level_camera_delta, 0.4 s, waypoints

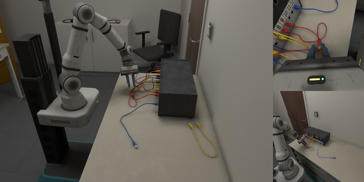R -39 675 1217, 16 78 -61, -97 0 -25, 22. Base. Camera 745, -1 51 86, 100 1 0

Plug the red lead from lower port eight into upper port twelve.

R504521480500499500500
